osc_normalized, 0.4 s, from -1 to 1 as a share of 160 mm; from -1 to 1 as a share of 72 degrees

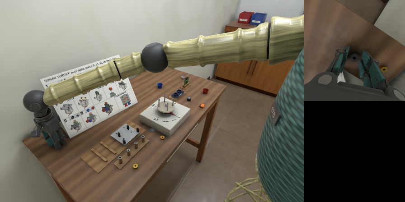R 938 21 21, 0 0 -100, 100 -6 0, 38. Base. Camera 334 357 648, 30 -75 -59, -93 -37 0

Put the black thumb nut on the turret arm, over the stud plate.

[0.004, 0.010, -0.001, 0.000, 0.000, 0.000, 0.33, 0.000, 0.000, 0.000]
